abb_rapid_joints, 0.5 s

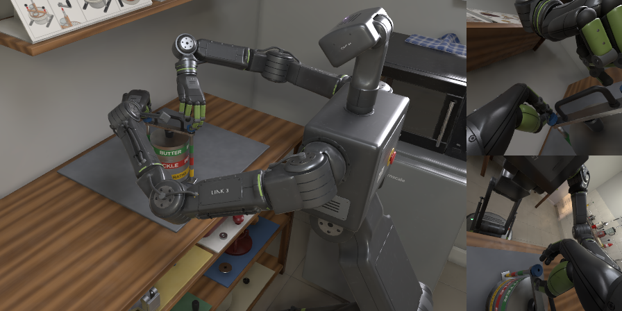R joints 89 12 -73 56 119 -101 -99, 506 -15 233, 10 15 -98, -83 55 0, 36, tips 15 21 124, 23 72 125, 6 72 125, -10 40 66, -22 39 60. L joints 64 21 -45 67 94 -48 -41, 655 16 226, 28 -51 -82, -40 71 -58, 0, tips 15 -44 122, 24 -50 126, 6 -50 125, -10 -41 62, -21 -39 56. Torso joints 442. Base. Camera -190 975 933, 40 -73 -56, -86 -51 5
T_ROB_R: MoveAbsJ [89.5,12.2,-73.1,55.5,119.0,-101.1,-99.2], vmax, fine, tool0;
T_ROB_R: g_MoveTo 36.3;
T_ROB_R: Set_thumb [15.4,21.0,124.1];
T_ROB_R: Set_index [23.4,72.3,125.1];
T_ROB_R: Set_middle [6.2,72.3,125.5];
T_ROB_R: Set_ring [-9.9,40.3,65.9];
T_ROB_R: Set_little [-21.6,38.7,60.0];
T_ROB_L: MoveAbsJ [64.3,21.2,-45.2,67.1,94.3,-47.6,-41.5], vmax, fine, tool0;
T_ROB_L: g_MoveTo 0.0;
T_ROB_L: Set_thumb [15.1,-43.9,122.0];
T_ROB_L: Set_index [24.1,-49.6,125.5];
T_ROB_L: Set_middle [5.7,-50.2,125.4];
T_ROB_L: Set_ring [-9.6,-41.1,61.9];
T_ROB_L: Set_little [-21.3,-39.4,56.0];
Set_torso [442.3];
Set_base [0.0,0.0,0.0];

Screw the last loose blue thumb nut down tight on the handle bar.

T_ROB_R: MoveAbsJ [88.0,12.3,-73.2,55.7,118.1,-100.3,-100.0], vmax, fine, tool0;
T_ROB_R: Set_thumb [15.3,21.2,124.1];
T_ROB_R: Set_index [24.0,71.5,125.8];
T_ROB_R: Set_middle [6.1,72.4,125.4];
T_ROB_R: Set_little [-21.4,38.7,60.1];
T_ROB_L: MoveAbsJ [64.1,20.9,-45.4,66.6,94.2,-47.6,-41.9], vmax, fine, tool0;
T_ROB_L: Set_thumb [15.1,-45.0,120.8];
T_ROB_L: Set_index [24.1,-46.5,124.5];
T_ROB_L: Set_middle [5.6,-47.3,124.2];
T_ROB_L: Set_ring [-9.7,-41.3,61.3];
T_ROB_L: Set_little [-20.9,-39.3,55.9];
